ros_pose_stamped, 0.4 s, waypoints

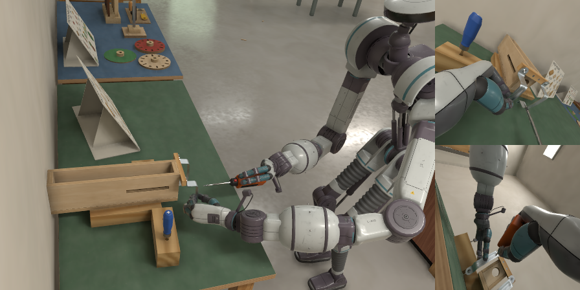R 689 188 927, 97 20 -11, -5 64 77, 35, tips 28 32 153, 29 89 155, 5 86 154. L 863 224 891, 10 -93 -35, -99 -12 5, 2, tips 21 -41 153, 26 -62 154, 5 -64 153. Base. Camera 1146 1197 1888, -26 -76 -60, -97 23 13
right_pose: {position: {x: 0.6894, y: 0.1885, z: 0.9266}, orientation: {x: 0.248, y: 0.701, z: 0.344, w: 0.573}}
right_gripper: {position: 0.0353}
right_thumb: {thumb_x: 0.0280, thumb_y: 0.0315, thumb_z: 0.1535}
right_index: {index_x: 0.0294, index_y: 0.0889, index_z: 0.1546}
right_middle: {middle_x: 0.0055, middle_y: 0.0856, middle_z: 0.1541}
left_pose: {position: {x: 0.8632, y: 0.2236, z: 0.8911}, orientation: {x: 0.624, y: -0.533, z: 0.413, w: 0.394}}
left_gripper: {position: 0.0019}
left_thumb: {thumb_x: 0.0207, thumb_y: -0.0410, thumb_z: 0.1528}
left_index: {index_x: 0.0263, index_y: -0.0625, index_z: 0.1535}
left_middle: {middle_x: 0.0055, middle_y: -0.0640, middle_z: 0.1533}
base: {forward: 0.0000, left: 0.0000, turn_left: 0.000}

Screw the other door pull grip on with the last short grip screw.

right_pose: {position: {x: 0.6581, y: 0.1790, z: 0.8921}, orientation: {x: 0.326, y: 0.656, z: 0.422, w: 0.534}}
right_gripper: {position: 0.0201}
right_thumb: {thumb_x: 0.0273, thumb_y: 0.0578, thumb_z: 0.1454}
right_index: {index_x: 0.0293, index_y: 0.0714, index_z: 0.1507}
right_middle: {middle_x: 0.0057, middle_y: 0.0811, middle_z: 0.1528}
left_pose: {position: {x: 0.8632, y: 0.2237, z: 0.8915}, orientation: {x: 0.624, y: -0.532, z: 0.413, w: 0.395}}
left_gripper: {position: 0.0000}
left_thumb: {thumb_x: 0.0275, thumb_y: -0.0643, thumb_z: 0.1447}
left_index: {index_x: 0.0288, index_y: -0.0466, index_z: 0.1471}
left_middle: {middle_x: 0.0060, middle_y: -0.0581, middle_z: 0.1504}
base: {forward: 0.0001, left: 0.0000, turn_left: 0.000}
